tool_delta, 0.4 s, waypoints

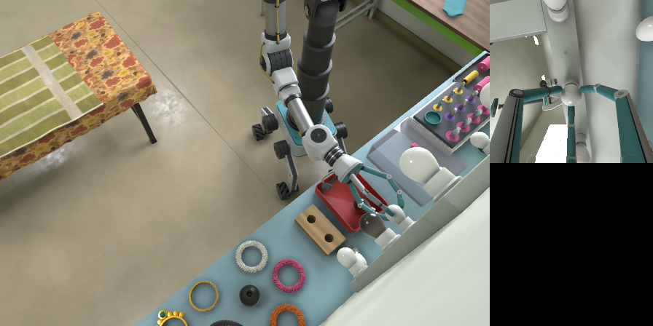R 361 989 370, 62 0 -79, 49 78 39, 41, tips 0 -28 199, 23 13 198, -23 13 199. Base. Camera 1194, -3 88 47, 100 4 0

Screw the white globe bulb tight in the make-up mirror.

R500500500501500482508t500498501i503502502m496502501 B500500500
